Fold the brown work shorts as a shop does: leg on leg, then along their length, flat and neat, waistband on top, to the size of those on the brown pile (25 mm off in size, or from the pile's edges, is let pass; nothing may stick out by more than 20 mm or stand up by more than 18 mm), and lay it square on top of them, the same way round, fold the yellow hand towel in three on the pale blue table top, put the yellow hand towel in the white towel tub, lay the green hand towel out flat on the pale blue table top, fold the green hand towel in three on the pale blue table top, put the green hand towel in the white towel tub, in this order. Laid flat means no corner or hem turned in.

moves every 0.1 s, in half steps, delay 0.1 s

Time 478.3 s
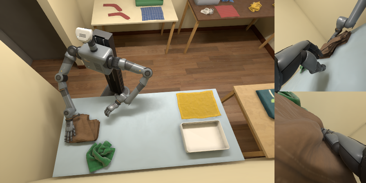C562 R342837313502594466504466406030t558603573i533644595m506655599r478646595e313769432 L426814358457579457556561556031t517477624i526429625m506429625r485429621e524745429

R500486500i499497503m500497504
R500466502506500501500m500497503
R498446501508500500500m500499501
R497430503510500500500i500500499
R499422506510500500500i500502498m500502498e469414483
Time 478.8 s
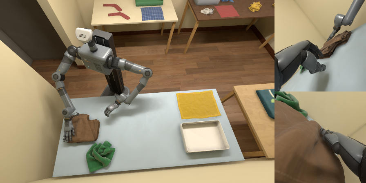C562 R342828314501596471504471405027t558603574i533641599m506652603r478646595e307757429 L426814357457579457556561556031t517477624i526429625m506429625r485429621e524745429

R497422512512500501500e473408485
R492426519516502502500
R489428528516502500500
R488428536516502500500
R485430546518502500500
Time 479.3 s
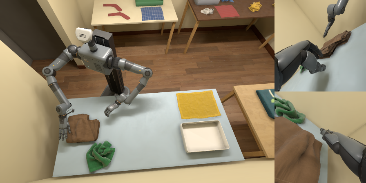C562 R340807319501598483503483402029t558603574i533643597m506653602r478646595e299734429 L426815357457579457556561556031t517477624i526429625m506429625r485429621e524745429

R484432550516502500500e475418527
R484442550514500501500e479432528
R485452546514500501500
R490466535510502500500
R495480521506502499500
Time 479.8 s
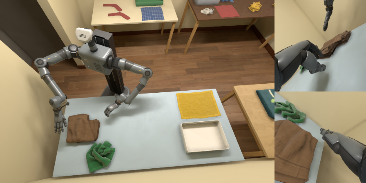C562 R335792332500600496502496400029t558603574i533643597m506653602r478646595e294718437 L426814357457579457556561556031t517477624i526429625m506429625r485429621e524745429

R498492510
hold
hold
hold
hold
R504504493500498498500
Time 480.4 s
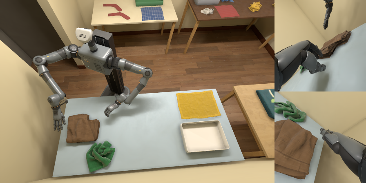C562 R335790334500600498501498400029t558603574i533643597m506653602r478646595e293717437 L426814357457579457556561556031t517477624i526429625m506429625r485429621e524745429

R510510482499496496500
R520522468499492494500
R526534457498488489500
R527542453497486485500
R525548454497486485500
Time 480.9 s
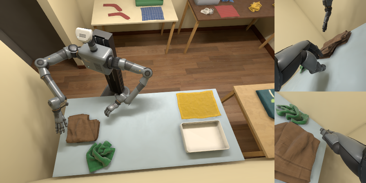C562 R340796327507600498508497400029t558603574i533643597m506653602r478646595e299724430 L426814357457579457556561556031t517477624i526429625m506429625r485429621e524745429

R521552462497486485500
R515554469497486485500e531538474
R509558478499490487500
R506562485498494491500
R502562490499496496500
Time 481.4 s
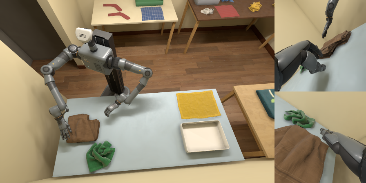C562 R345811318520598498520494402029t558603574i533643597m506653602r478646595e307736423 L426814357457579457556561556031t517477624i526429625m506429625r485429621e524745429

R500556492
R499542496
R500526498
R500512500
hold
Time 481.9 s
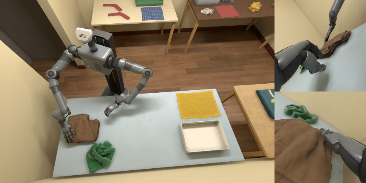C562 R345823317522598499521494402029t558603574i533643597m506653602r478646595e311743422 L426814357457579457556561556031t517477624i526429625m506429625r485429621e524745429

hold
R500504500
R500508500498500500500
R500514500
R498516500
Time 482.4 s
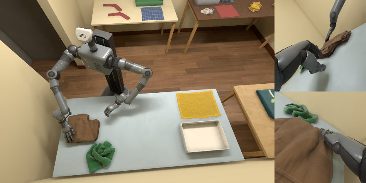C562 R345824316522598498521493402029t558603574i533643597m506653602r478646595e311744422 L426814357457579457556561556031t517477624i526429625m506429625r485429621e524745429

R500518502
R500518502
R500516500
R500512500
hold
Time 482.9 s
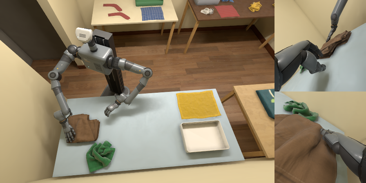C562 R345828316522598497521493402029t558603574i533643596m506653601r478646595e313747422 L426814357457579457556561556031t517477624i526429625m506429625r485429621e524745429

Rr500499501
hold
Rm500499500r500498501
Rr500496503
Ri500499501
